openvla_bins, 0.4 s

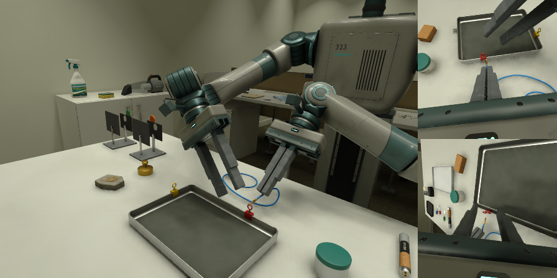R 44 102 533, 40 89 -21, -58 42 70, 46. L 128 115 575, -55 82 -18, -69 -32 65, 2. Camera 348, 3 -95 -32

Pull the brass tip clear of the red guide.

128 129 128 128 128 128 92 128 128 128 127 126 129 0
